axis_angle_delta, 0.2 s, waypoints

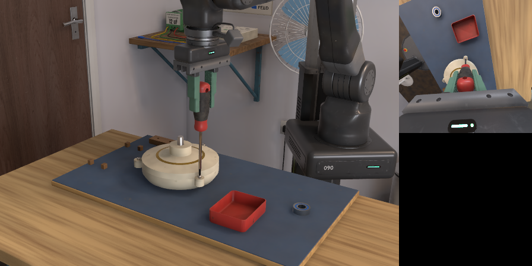R 469 -450 222, -1 0 -100, 66 -75 0, 31. Camera 1434 -517 529, -93 6 -36, 6 100 1

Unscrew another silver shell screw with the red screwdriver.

position: 0.0 0.0 -0.6; rotation: -0.04 -0.03 -1.00 5.4; gripper: 2.2
